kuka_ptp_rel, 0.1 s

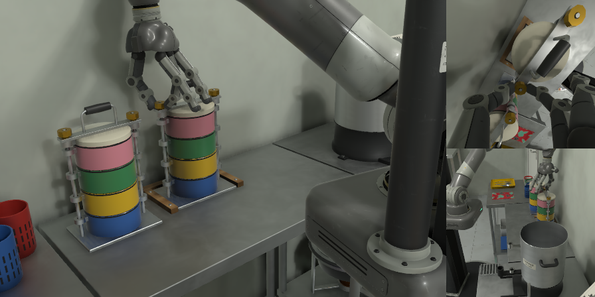R joints -69 46 -69 81 9 102 105, 580 274 254, -4 -4 -100, -72 -69 6, 19, tips 0 -22 176, 30 101 174, 0 20 178, -30 101 174. Torso joints 674. Camera -450 570 559, 85 -37 -38, -41 -91 -4

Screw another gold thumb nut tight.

GRIP(4.2)
